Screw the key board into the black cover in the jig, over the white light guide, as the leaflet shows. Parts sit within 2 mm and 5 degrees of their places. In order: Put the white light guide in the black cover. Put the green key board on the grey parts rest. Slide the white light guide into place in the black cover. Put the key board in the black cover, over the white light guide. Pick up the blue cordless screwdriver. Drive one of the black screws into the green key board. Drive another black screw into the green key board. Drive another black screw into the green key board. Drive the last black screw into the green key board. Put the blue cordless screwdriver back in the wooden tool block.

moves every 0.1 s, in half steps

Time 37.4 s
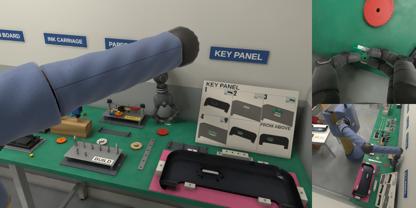C528 R518669527516599500401516504020t500478659i515520660m485520660e517544427

hold
hold
R502500495
R507500491m500501501
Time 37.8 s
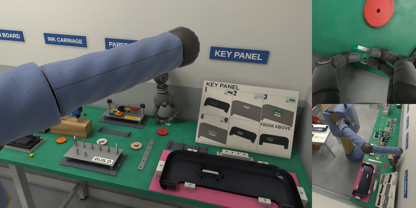C528 R519669527515599500401515504020t500478659i515520660m485520660e517544427

R513500484
R517500478m500500501
R522498474
R525498471
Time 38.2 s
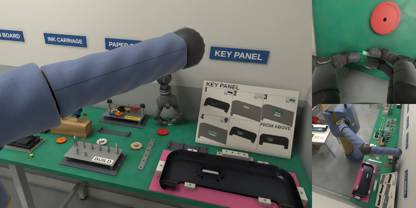C528 R523669523515599500401515504020t500478659i515520660m485520660e520544423

R525500471e514500482
R527498470
R527498470
R526498473
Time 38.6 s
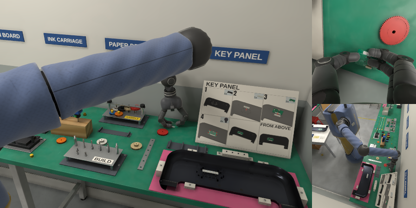C528 R528669517515599500401515504020t500478659i515520660m485520660e524543418

R524498474
R519498478
R513498484
R506498489
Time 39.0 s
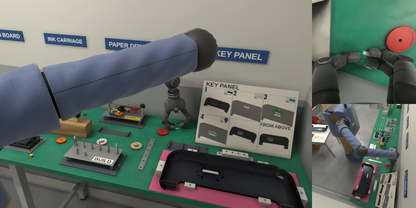C528 R532669513515599500401515504020t500478659i515520660m485520660e527542414

R503498492
hold
hold
hold
R501500497
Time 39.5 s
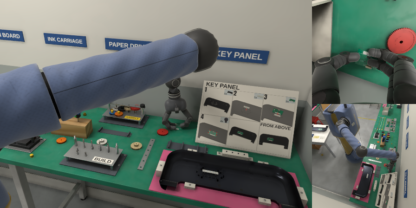C528 R533669513516599500401516504020t500478659i515520660m485520660e528542413

R504500494
R508500488
R511500483
R512500481
